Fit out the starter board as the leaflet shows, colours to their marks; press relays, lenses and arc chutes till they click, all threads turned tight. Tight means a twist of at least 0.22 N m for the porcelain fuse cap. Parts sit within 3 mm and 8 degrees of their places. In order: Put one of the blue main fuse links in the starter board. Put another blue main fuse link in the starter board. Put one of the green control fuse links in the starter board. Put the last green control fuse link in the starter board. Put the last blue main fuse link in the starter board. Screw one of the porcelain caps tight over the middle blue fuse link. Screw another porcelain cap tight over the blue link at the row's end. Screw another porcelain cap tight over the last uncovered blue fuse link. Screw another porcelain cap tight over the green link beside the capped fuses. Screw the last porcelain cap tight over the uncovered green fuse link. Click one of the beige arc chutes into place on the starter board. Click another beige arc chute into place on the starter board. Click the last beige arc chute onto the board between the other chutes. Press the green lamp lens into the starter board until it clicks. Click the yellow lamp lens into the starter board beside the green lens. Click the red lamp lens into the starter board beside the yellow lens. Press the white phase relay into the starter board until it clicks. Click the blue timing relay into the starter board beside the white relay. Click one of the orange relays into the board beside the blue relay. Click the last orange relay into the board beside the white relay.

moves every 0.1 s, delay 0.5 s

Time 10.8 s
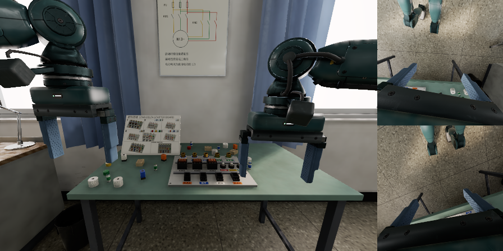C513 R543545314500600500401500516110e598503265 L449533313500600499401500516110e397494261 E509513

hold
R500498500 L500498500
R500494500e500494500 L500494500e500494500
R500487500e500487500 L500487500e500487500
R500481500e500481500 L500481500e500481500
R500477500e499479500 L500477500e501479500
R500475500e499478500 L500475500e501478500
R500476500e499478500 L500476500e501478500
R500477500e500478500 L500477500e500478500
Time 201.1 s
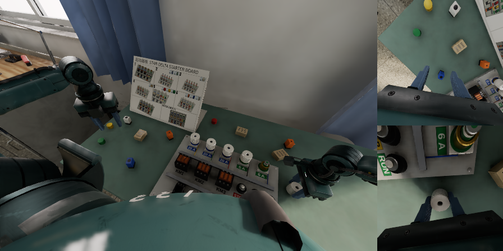C547 R595635293500600500526500597039e626541237 L426600339500600500596500526052e376548282 E525547

R482491519500448499500e490494524
R480497520499443500500e489497526
R480499520500442500500e488498525
R480500520500443500500
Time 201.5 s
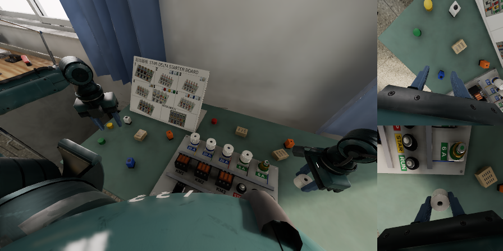C547 R594620294500600500511500599039e627534233 L426600339500600500596500526052e376548282 E525547

R481499520500443500500
R482499519500447500500
R484501516500452500500
R486504513501461500500
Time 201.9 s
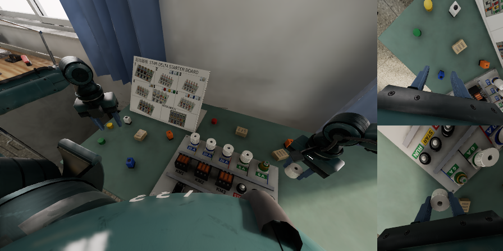C547 R587616302500600500441500580039e624532241 L426600339500600500596500526052e376548282 E525547

R489508510501469500500e491503513
R494510507500481500500
R497510504500490500500
R499507501500496500500
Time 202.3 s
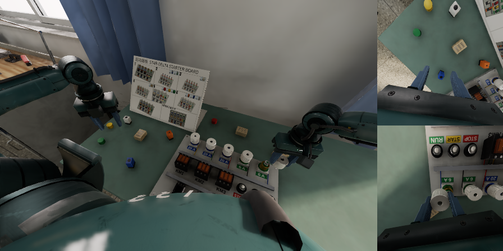C547 R579616310500600500401500515039e619533251 L426600339500600500596500526052e376548282 E525547

R500503500
hold
hold
hold
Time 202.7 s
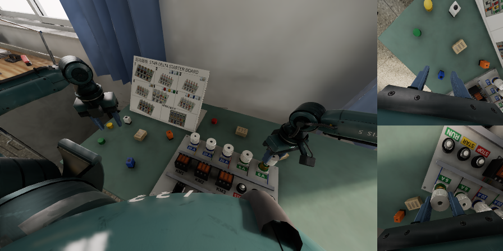C547 R575619314500600500403500477039e615534257 L426600339500600500596500526052e376548282 E525547

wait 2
R500506501
R500512501
R500514501
R500512500
R500510500
R501509500
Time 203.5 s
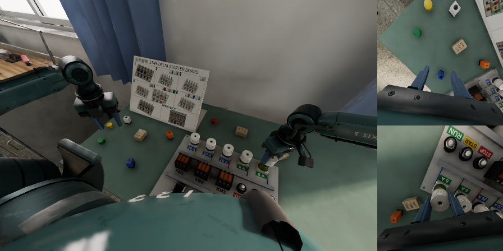C547 R575621314500600500403500474039e615536257 L426600339500600500596500526052e376548282 E525547

hold
R500503500
hold
hold
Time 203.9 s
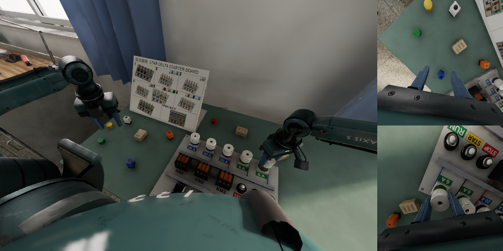C547 R575626314500600500403500474039e614538258 L426600339500600500596500526052e376548282 E525547

R500503500500523500500
R500503500500547500500
R500503500500559500500
R500503500500561500500e499500500
R500503500500560500500
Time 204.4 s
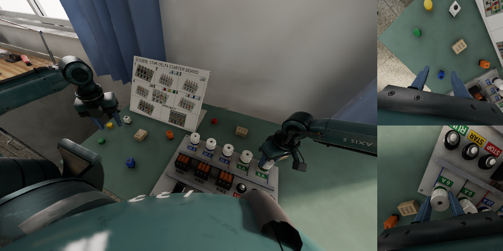C547 R575627314500600500403500474039e614539259 L426600339500600500596500526052e376548282 E525547

R500503500500560500500
R500503500501559500500
R500503500501561500500e499499500
R500503500500561500500
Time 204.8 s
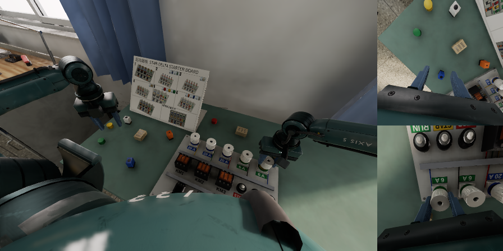C547 R575627314500600500407500536039e614540259 L426600339500600500596500526052e376548282 E525547

R500503500500560500500
R500503500501560500500
R500503500501560500500
R500503500500560500500e500501501
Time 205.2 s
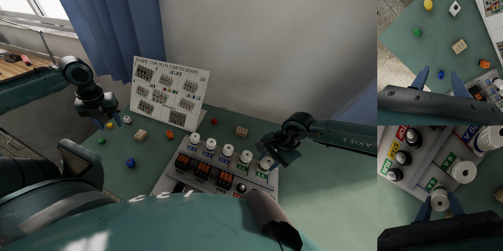C547 R575628314500600500466500594039e614540258 L426600339500600500596500526052e376548282 E525547

R500503500500560500500
R500503501501560500500
R500503501500560500500e499501502
R500503501500561500500
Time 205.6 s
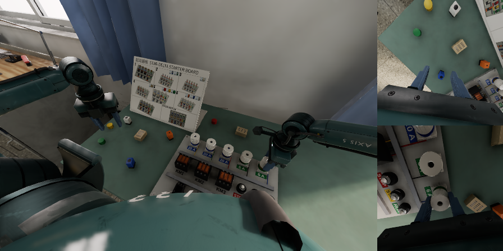C547 R575628314500600500549500587039e614540258 L426601339500600500596500526052e376548282 E525547

R500503501500561500500
R500503501500560500500
R500503501500560500500e499500502
R500503501500560500500
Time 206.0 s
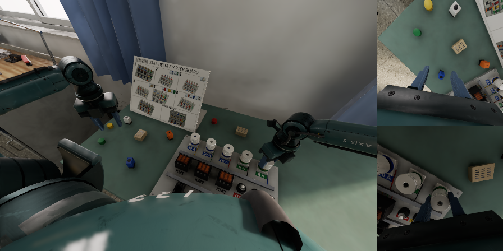C547 R575628314500600500598500521039e614540258 L426600339500600500596500526052e376548282 E525547

R500503501500560500500
R500503501500560500500
R500503500500560500500e500500501
R501503500500560500500
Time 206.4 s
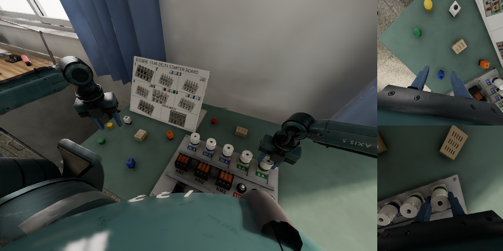C547 R575628314500600500580500440039e614541258 L426600339500600500596500526052e376548282 E525547

R500503500500556500500
R500503500500537500500
hold
R500503500500503500500
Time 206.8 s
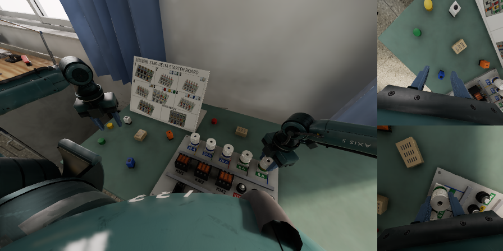C547 R575628314500600500507500400039e614541259 L426600339500600500596500526052e376548282 E525547

hold
hold
R500503500500500500510
R500503500500500500509
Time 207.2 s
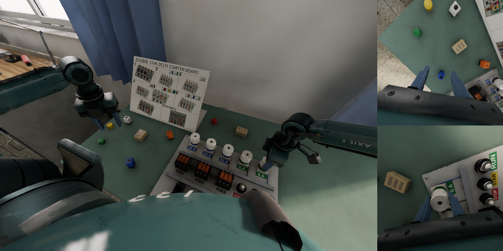C547 R575628314500600500447500415039e614540259 L426600339500600500596500526052e376548282 E525547

hold
R500500500
R500500500500496500500
R500499500500476500500
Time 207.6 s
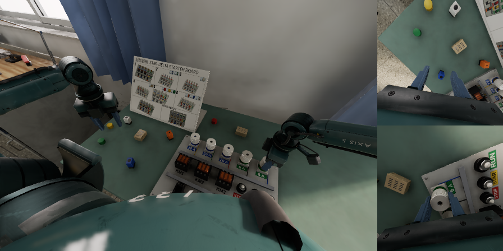C547 R575628314500600500446500416040e614541259 L426600339500600500596500526052e376548282 E525547

R500498500500454500500e501497500
R501498500500443500500
R500499500500440500500
R500500500500440500500
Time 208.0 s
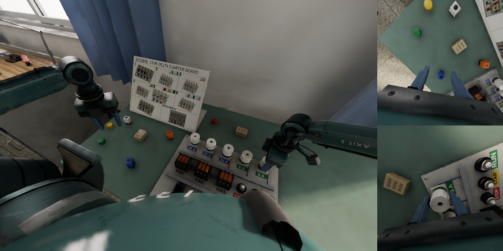C547 R575629314500600500446500416048e614541259 L426600339500600500596500526052e376548282 E525547

R500500500500440500500e500499501
R500500500500440500500
R500500500500440500500
R500500500500440500500
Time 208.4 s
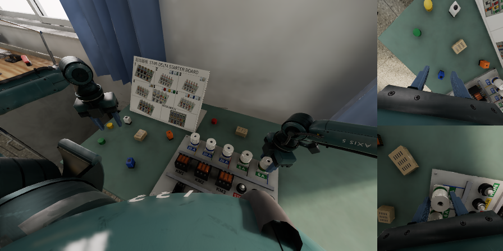C547 R575628314500600500508500400048e614540258 L426600339500600500596500526052e376548282 E525547

R500500500500440500500e500498501
R500500500500440500500
R500500500500439500500
R500501500500439500500
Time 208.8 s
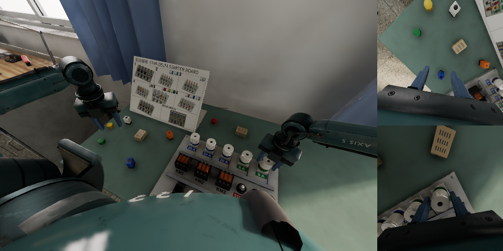C547 R575628314500600500581500441048e614540258 L426600339500600500596500526052e376548282 E525547

R500500500500440500500e501499500
R500500500500440500500
R500500500500440500500
R500500500500440500500e501499500
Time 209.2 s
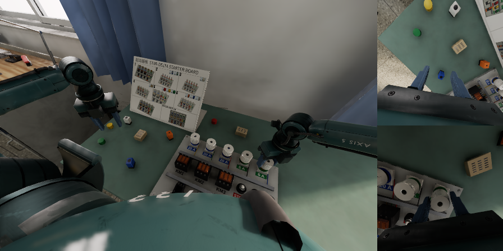C547 R575628314500600500597500523048e614540259 L426601339500600500596500526052e376548282 E525547

R500500500500440500500
R500500500500440500500
R500500500500440500500e501500500
R500500500500439500500
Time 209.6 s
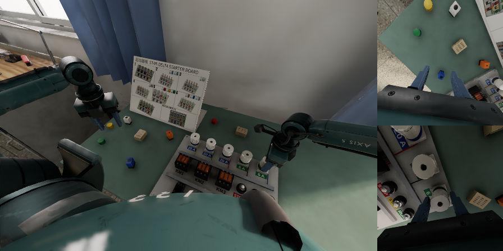C547 R575628314500600500545500589048e614540259 L426600339500600500596500526052e376548282 E525547

R500500500500440500500
R500500500500440500500e500499501
R500500500500440500500
R500500500500440500500
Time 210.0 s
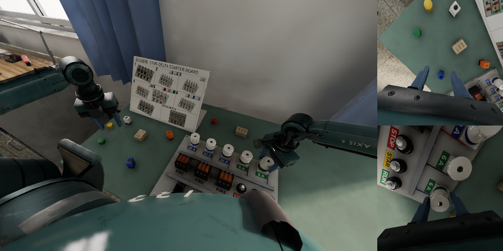C547 R575629314500600500462500592048e614541258 L426600339500600500596500526052e376548282 E525547

R500501500500444499460
R500500500500464499460
R500500500500486500460
R500500500500498500461
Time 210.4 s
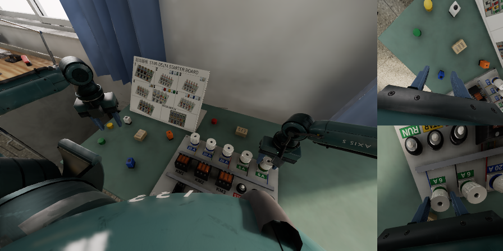C547 R575629314500600500405500530048e614541258 L426601339500600500596500526052e376548282 E525547

R500500500500504500500
R500500500500524500500e500498501
R500500500500546500500
R500500500500558500500
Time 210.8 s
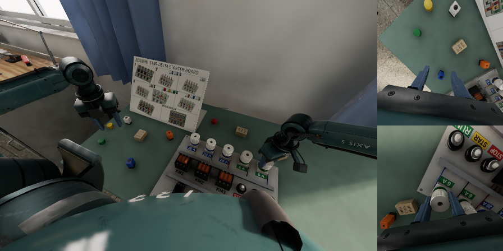C547 R575629314500600500406500467039e614541258 L426601339500600500596500526052e376548282 E525547

R500500500500560500500e500499501
R500500500500560501500
R500500500500560501500
R500500500500561500500e500500501
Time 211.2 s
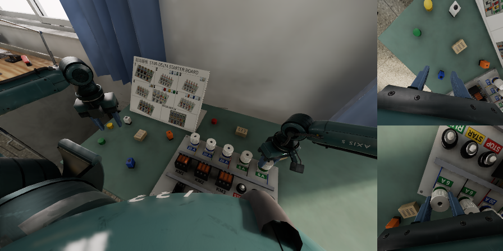C547 R575629314500600500401500489038e614541258 L426601339500600500596500526052e376548282 E525547

R500500500500560500500
R500500500501560500500
R500500500501560500500e501499500
R500500500501560500500
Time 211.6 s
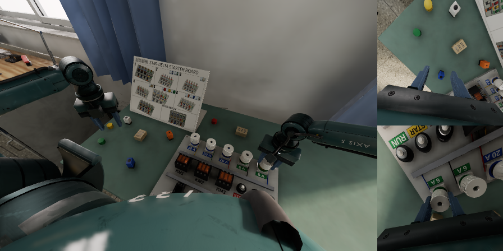C547 R575629314500600500426500568038e614540259 L426600339500600500596500526052e376548282 E525547

R500500500501560500500
R500500500501560500500e501500500
R500500500501560500500
R500500500501560500500
